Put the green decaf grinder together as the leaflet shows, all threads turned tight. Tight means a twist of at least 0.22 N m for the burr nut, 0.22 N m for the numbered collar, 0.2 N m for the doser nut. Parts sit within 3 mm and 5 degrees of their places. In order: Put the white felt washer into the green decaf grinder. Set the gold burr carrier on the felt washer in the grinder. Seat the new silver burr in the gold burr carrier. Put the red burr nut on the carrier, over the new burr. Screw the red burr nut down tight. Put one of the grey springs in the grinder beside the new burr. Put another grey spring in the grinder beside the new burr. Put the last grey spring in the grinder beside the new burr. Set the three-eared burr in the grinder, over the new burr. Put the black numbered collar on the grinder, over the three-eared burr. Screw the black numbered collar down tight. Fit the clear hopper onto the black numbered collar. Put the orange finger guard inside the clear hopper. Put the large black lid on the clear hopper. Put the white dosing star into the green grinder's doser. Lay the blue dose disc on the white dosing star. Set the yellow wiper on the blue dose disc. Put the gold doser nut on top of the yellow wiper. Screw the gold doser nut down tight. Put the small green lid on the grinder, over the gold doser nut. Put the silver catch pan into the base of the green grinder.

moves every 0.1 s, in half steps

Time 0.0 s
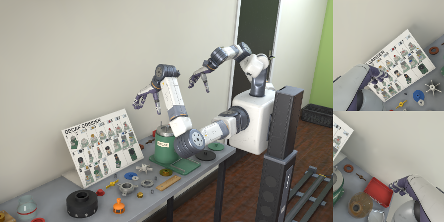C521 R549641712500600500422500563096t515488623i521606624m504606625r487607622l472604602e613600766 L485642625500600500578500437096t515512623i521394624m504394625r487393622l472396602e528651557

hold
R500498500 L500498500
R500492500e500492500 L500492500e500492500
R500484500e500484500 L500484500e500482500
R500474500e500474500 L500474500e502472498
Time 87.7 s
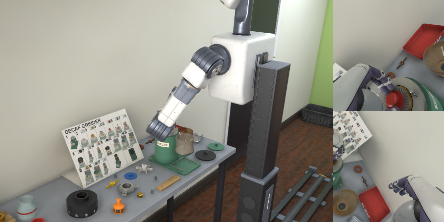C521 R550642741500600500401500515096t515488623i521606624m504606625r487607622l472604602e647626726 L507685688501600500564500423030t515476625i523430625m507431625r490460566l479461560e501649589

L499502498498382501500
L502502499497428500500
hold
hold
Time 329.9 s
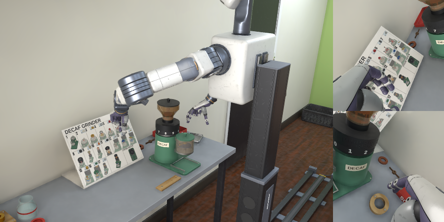C521 R551696724495598479402500521096t515490624i524604625m506604625r490540566l479539559e655637707 L455668619500600500528500404029t515476624i524431625m506431625r490460566l478461560e479586523

R512550608490508503500e475496530
R512554608490508503500
R511558604490508503500
R510562602490510503500
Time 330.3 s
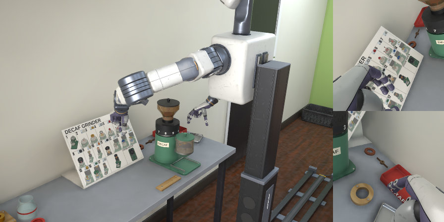C521 R553706742492596473403500526096t515490624i524604625m506604625r490540566l479539559e649637712 L455668619500600500528500404029t515476624i524431625m506431625r490460566l478461560e479585523

R509564598490508503500
R508570593491508502500
R506574585493506501500
R505574567496506501500
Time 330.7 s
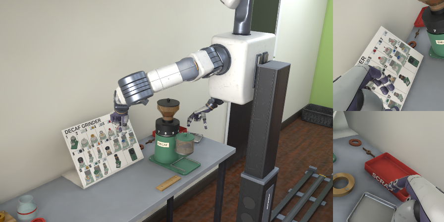C521 R555719760489594467405500531096t515490624i524604625m506604625r490540566l479539559e633642716 L455668619500600500528500404029t515476624i524431625m506431625r490460566l478461560e479585523

R505564545496504501500
R506550523
R503532510500502500500
hold
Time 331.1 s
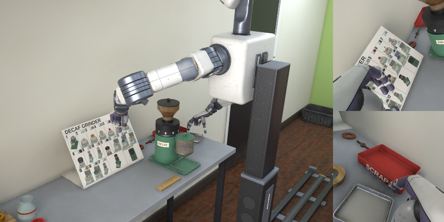C521 R555729766487593464405500533096t515490624i524604625m506604625r490540566l479539559e619643719 L455668619500600500528500404029t515476624i524431625m506431625r490460566l478461560e479585523

hold
hold
hold
R500516500
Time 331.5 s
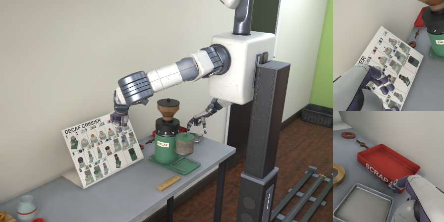C521 R555729767487593465406500533096t515490624i524604625m506604625r490540566l479539559e619643719 L455668619500600500528500404029t515476624i524431625m506431625r490460566l478461560e479585523

R502530499499500498500t500505501i499495501m500495500
R499538498
R499532498t500506500i500496500m500495500
R499520498t500504500i500497499m500500501
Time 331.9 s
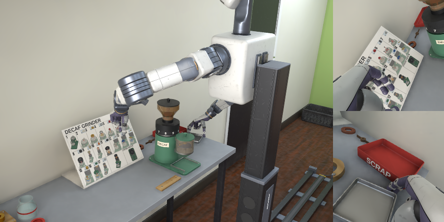C521 R555736766488593464406500533089t515495624i524599626m506599625r490540566l479539559e610642720 L455668619500600500528500404029t515476624i524431625m506431625r490460566l478461560e479585523

Rt500499500i500498500m500501500
Rt500507502i500498501m500496500r500500499
Rt500517502i500494502m499491500r500500497l500500498
Rt501524502i499490502m499488500
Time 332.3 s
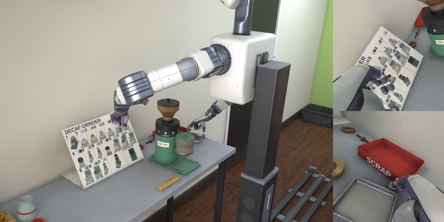C521 R555736766488593465406500533087t515497625i524599626m507598625r490540565l479539559e609641720 L455668619500600500528500404029t515476624i524431625m506431625r490460566l478461560e479585523

Ri499489502m499488500r500500497l501500497
Ri499488502m499487500r500500497
Rl501501498
R500494500r500500497l500500498
R502482499
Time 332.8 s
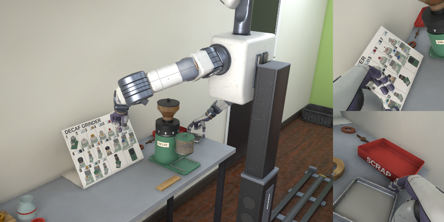C521 R555736766488593465406500533085t515498625i523598626m506598625r490540561l479540555e610642720 L455668619500600500528500404029t515476624i524431625m506431625r490460566l478461560e479586523

R502464490500502500500m500488500r500501497l500500498
R504452473500504500500
R505452439500506500500
R506458408500508500500t500521501r500501498l500501498
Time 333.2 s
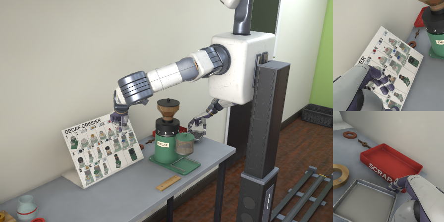C521 R556728761488593465406501535085t515498625i523598626m506598625r490541558l479540553e626644715 L455668619500600500528500404029t515476624i524431625m506431625r490460566l478461560e479585523

R505470381500510500500
R500480369498514501500
R498490363498514501500i500490501r499501499l500501499
R495494363498516501500
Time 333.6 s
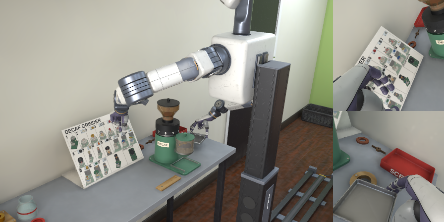C521 R557724740486593466409501542085t515498625i523598626m506598625r490541556l478541551e647645703 L455668619500600500528500404029t515476624i524431625m506431625r490460566l478461560e479585523

R492498365498516501500
R488504364498516501500
R485508366498516501500
R479510368498516501500e495530356
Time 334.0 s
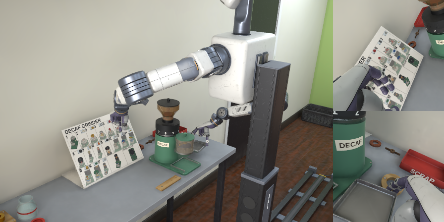C521 R555725711481593468415501552085t515498625i524598626m506598625r490542556l478542551e653648684 L455668619500600500528500404029t515476624i524431625m506431625r490460566l478461560e479585523

R472512369498514501500
R464514372500514500500e468518364
R454514385500512500500e467510401
R448514403500510500500e466508435
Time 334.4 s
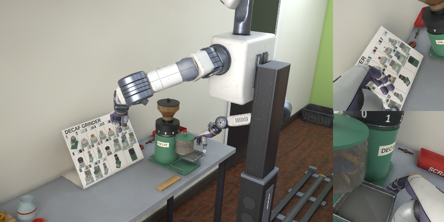C521 R548727686478593470420501560085t515498625i524598626m506598625r490542556l478542551e648652657 L455668619500600500528500404029t515476624i524431625m506431625r490460566l478461560e479586523

R452512431500506500500e468508467
R462510456e475508484
R477504480e485506497
R491500492500500500500e494504499
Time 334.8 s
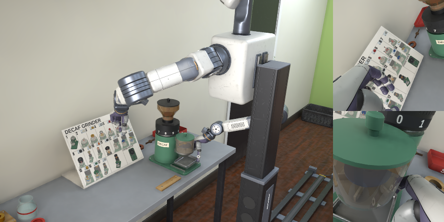C521 R540729677477593471422500563085t515498625i524598626m506598625r490542556l478542551e643653653 L455668619500600500528500404029t515476624i524431625m506431625r490460566l478461560e479586523

R500500500t502521501i499490502r500501500e501500502
Re501500502
hold
hold
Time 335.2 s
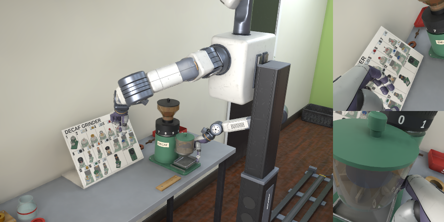C521 R540729676477593471422500563085t515498625i523598626m506598625r490543556l478542551e643653653 L455668619500600500528500404029t515476624i524431625m506431625r490460566l478461560e479586523

R498504501
R498508501
R497510500
R497508500501502502500
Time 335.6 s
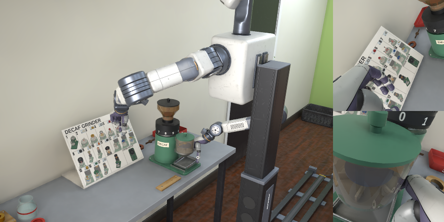C521 R540731676477593471422501563085t515498625i523598626m506598625r490543556l478542551e642654653 L455668619500600500528500404029t515476624i524431625m506431625r490460566l478461560e479586523

R496504498
R495502497
R493500495
R495502497
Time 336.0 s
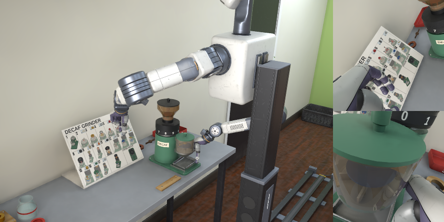C521 R539731676476593472423499563085t515498625i523598626m506597625r490543556l478542551e641654651 L455668619500600500528500404029t515476624i524431625m506431625r490460566l478461560e479586523

hold
R498504501
R498506501
R498508501
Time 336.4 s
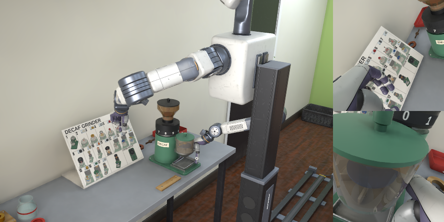C521 R538731676476593472423499563085t515497625i523597626m506597625r490543556l478542551e641654651 L455668619500600500528500404029t515476624i524431625m506431625r490460566l478461560e479586523

hold
R500500500500500500500t500522501
hold
hold
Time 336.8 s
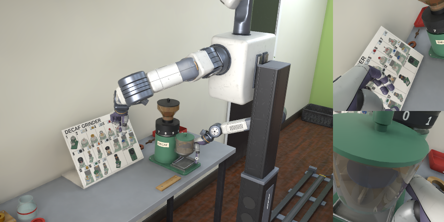C521 R538731676476593472423499563085t515497625i523597626m506597625r490543556l478542551e641654652 L455668619500600500528500404029t515476624i524431625m506431625r490460566l478461560e479586523

hold
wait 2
R500500500t500518501i500492501m500490500
R500500500499500498500t500507501i500497500m500496500
Rt500499500i500501500m500501500
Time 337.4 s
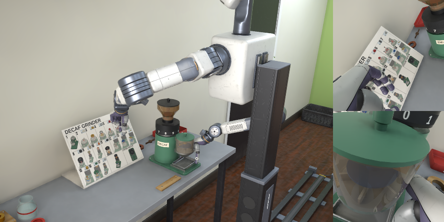C521 R538732676476593471423500563086t515497625i523598626m506598625r490543556l478542551e641654652 L455668619500600500528500404029t515476624i524431625m506431625r490460566l478461560e479586523

Rt500498500i500502500m500502500
hold
hold
Ri500498500
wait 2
